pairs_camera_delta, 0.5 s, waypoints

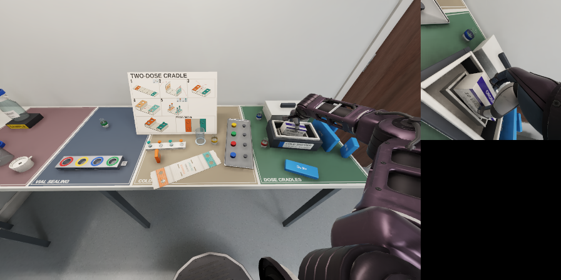R 400 -68 704, 32 68 66, 10 -72 69, 39, tips 14 11 104, 21 62 105, 6 62 105, -9 36 47, -18 35 42. Base. Camera 550, 0 -69 -72

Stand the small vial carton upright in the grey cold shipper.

position x=-6 y=+16 z=+16 rotation rx=-0.6 ry=+4.4 rz=-4.2 grip=-15 thumb thumb_x=+0 thumb_y=+15 thumb_z=-2 index index_x=-2 index_y=-8 index_z=-2 middle middle_x=+0 middle_y=-6 middle_z=-2 ring ring_x=+0 ring_y=-1 ring_z=+0 little little_x=+0 little_y=+0 little_z=+0 | base forward=+0 left=+0 turn_left=+0.0
